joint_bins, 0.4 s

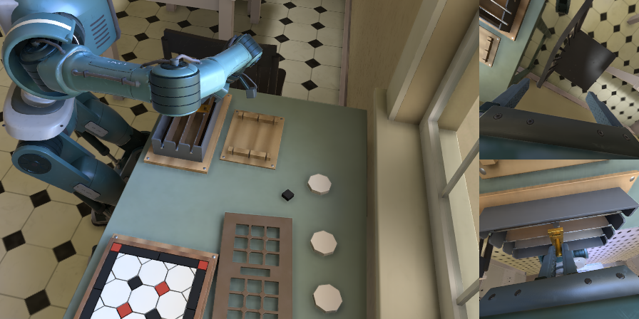R joints 105 36 -116 99 -47 85 65, 351 -135 905, -57 13 -81, -22 -97 0, 12. L joints 117 35 -102 80 -69 98 -136, 515 195 1063, 0 0 -100, 0 100 0, 110. Torso joints 333. Base. Camera 318 -991 1658, 12 64 -76, 99 -13 4

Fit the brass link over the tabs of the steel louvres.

118 125 129 113 139 140 117 0 128 128 128 128 128 128 128 255 128 128 128 128
